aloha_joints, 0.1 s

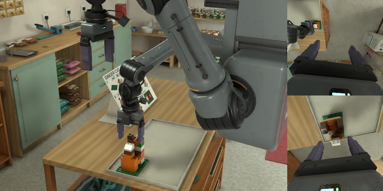R joints 100 4 -111 87 -71 11 75, 473 13 154, 0 0 -100, -99 -14 0, 78. L joints 162 23 -138 96 -80 60 139, 440 230 533, 0 0 -100, 0 100 0, 94. Torso joints 777. Base. Camera -202 997 831, 49 -78 -38, -85 -53 0
[2.821, 0.401, -2.414, 1.676, -1.405, 1.055, 2.426, 1.00, 1.744, 0.077, -1.936, 1.519, -1.231, 0.191, 1.301, 0.83, 0.777, 0.000, 0.000, 0.000]

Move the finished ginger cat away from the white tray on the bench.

[2.821, 0.401, -2.414, 1.676, -1.405, 1.055, 2.426, 1.00, 1.697, 0.066, -1.959, 1.496, -1.202, 0.154, 1.292, 0.83, 0.777, 0.000, 0.000, 0.000]
